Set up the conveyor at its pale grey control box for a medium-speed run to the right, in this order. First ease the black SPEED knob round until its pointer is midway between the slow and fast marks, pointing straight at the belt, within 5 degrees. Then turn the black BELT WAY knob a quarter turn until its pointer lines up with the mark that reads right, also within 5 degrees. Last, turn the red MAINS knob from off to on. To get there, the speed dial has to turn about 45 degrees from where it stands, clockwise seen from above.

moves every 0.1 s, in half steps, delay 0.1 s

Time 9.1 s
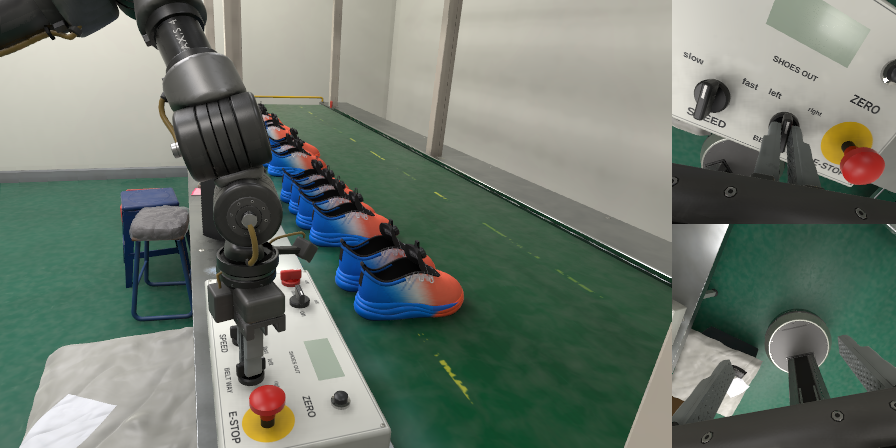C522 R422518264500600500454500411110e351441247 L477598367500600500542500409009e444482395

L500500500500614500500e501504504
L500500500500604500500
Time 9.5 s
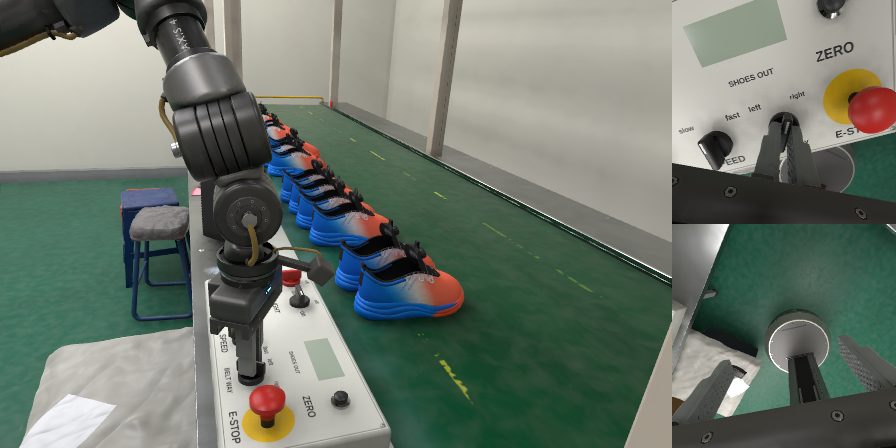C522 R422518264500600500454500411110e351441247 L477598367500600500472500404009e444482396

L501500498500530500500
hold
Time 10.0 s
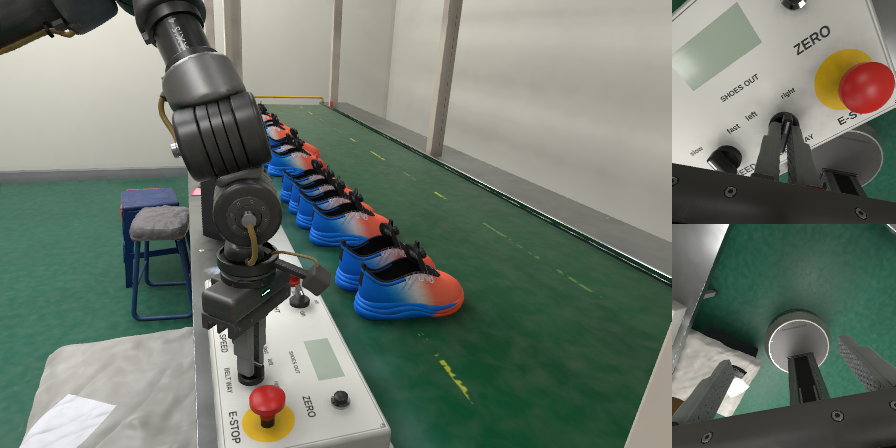C522 R422518264500600500454500411110e351441247 L477598367500600500454500411009e444481394

hold
hold
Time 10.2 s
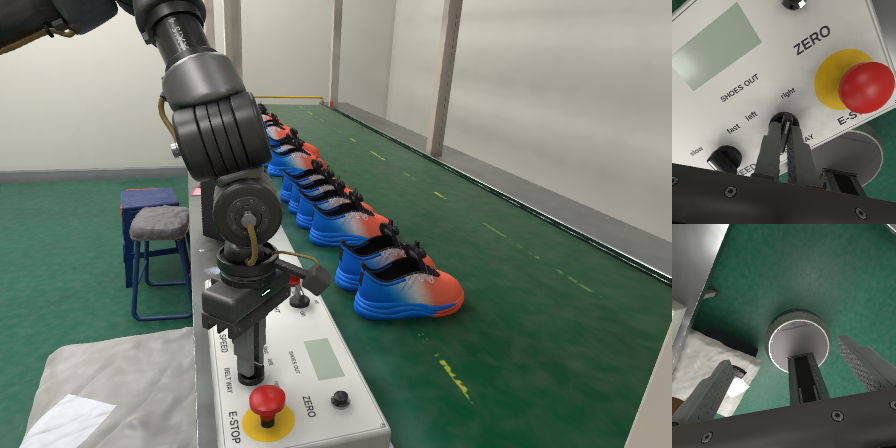C522 R422518264500600500454500411110e351441247 L477598367500600500454500411015e444481394

hold
hold
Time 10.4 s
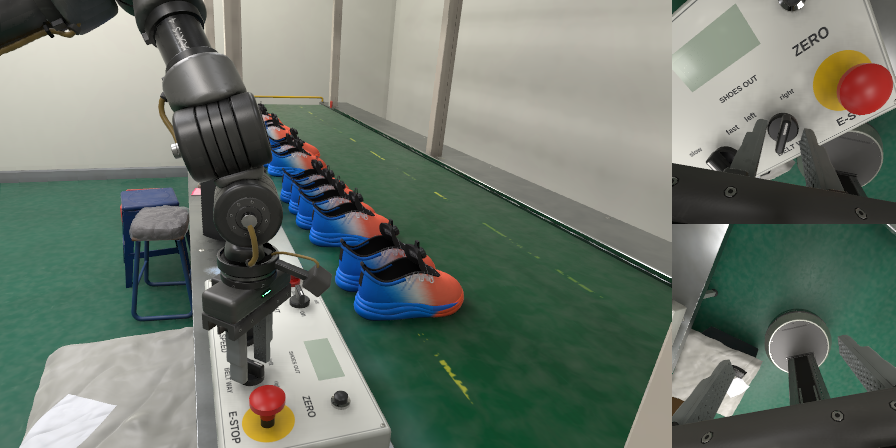C522 R422518264500600500454500411110e351441247 L477598367500600500454500411036e444481394

hold
L499490504500496500500
L500474508500490500500
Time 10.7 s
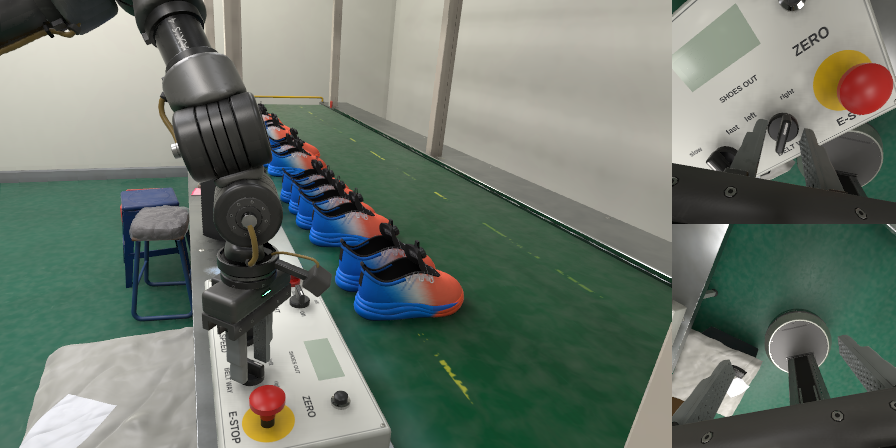C522 R422518264500600500454500411110e351441247 L477598367500600500454500411036e445481394

L501458525500484500500
L503448549500478500500
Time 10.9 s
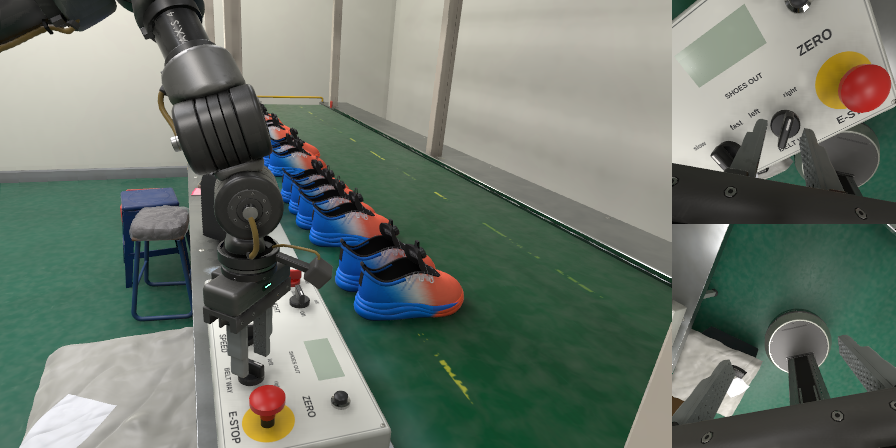C522 R423518264500600500454500411110e351441247 L478595368500600500457500410036e443480395

L507452572500472500500
L510460592500468500500
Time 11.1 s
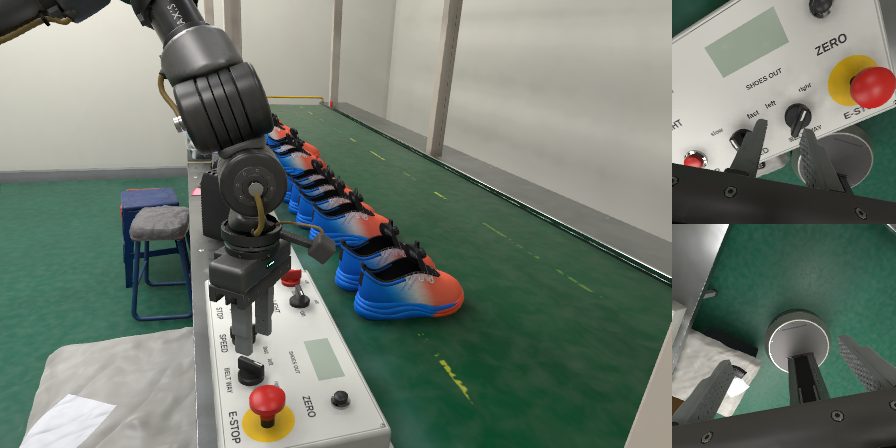C522 R422518264500600500454500411110e351441247 L478590373500600500464500407036e440477399

L511472605500466500500
L510482610500466500500
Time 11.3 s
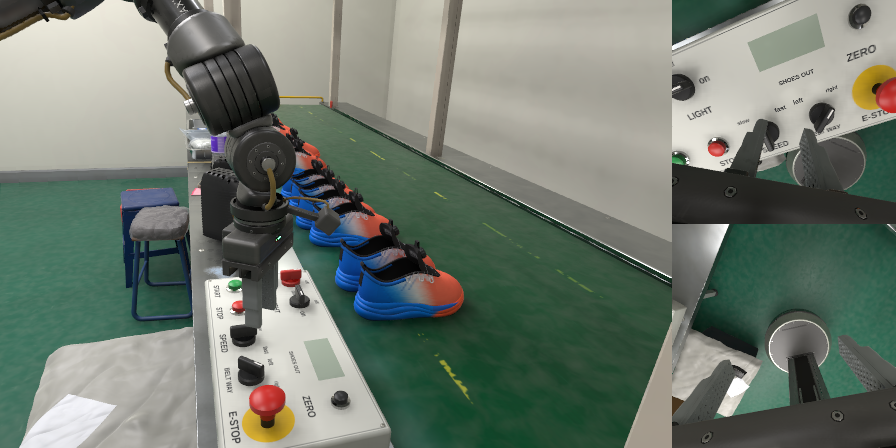C522 R422518264500600500454500411110e351441247 L479586383500600500475500403036e436476405

L510492610500466500500
L510498610500466500500
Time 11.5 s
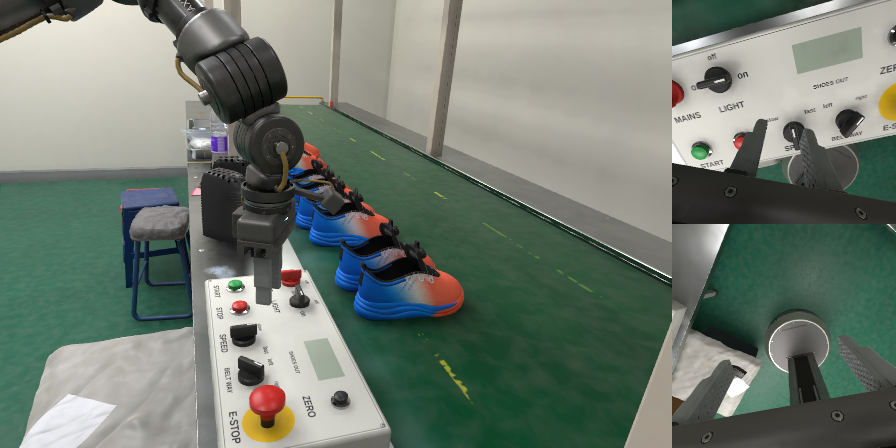C522 R422518264500600500454500411110e351441247 L480585394500600499487499401036e433477411

L511508611502466501500
L511516611502466501500
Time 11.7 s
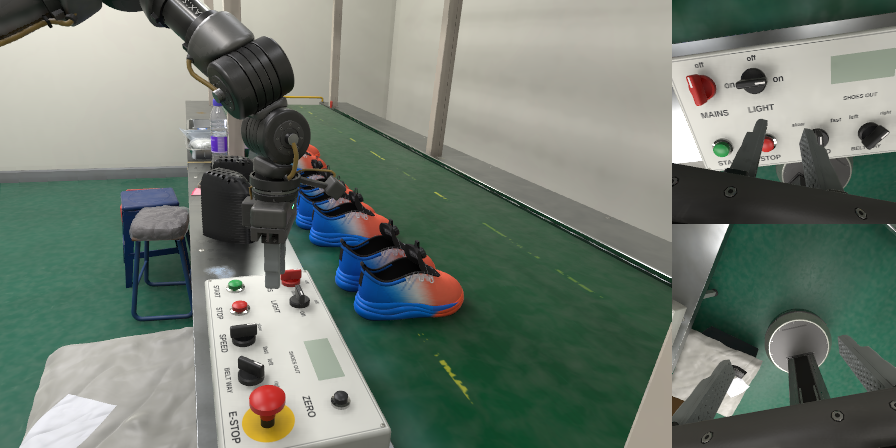C522 R422518264500600500454500411110e351441247 L481585404500600499498499400036e430478416

L511526605502466501500
L508534593502470501500
